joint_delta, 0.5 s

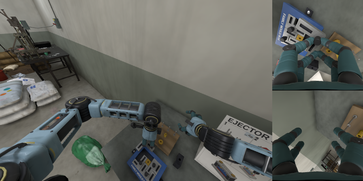R joints 73 66 -92 135 -158 64 105, 499 -177 169, 77 11 -63, -62 37 -69, 70, tips 19 -43 131, 19 43 131, -19 43 131, -19 -43 131. L joints 71 24 -84 113 -105 94 89, 358 14 117, -3 -2 -100, 100 3 -3, 8, tips 18 12 129, 19 -13 130, -19 -4 130, -19 5 130. Torso joints 761. Base. Camera 137 21 624, 76 21 -62, 26 -97 0

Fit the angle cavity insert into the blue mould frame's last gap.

R500500500500500500500501t500500500i500500500m500500500r500500500 L468494465521463475514492t501472483i499543465m500539463r500460464 B500500500
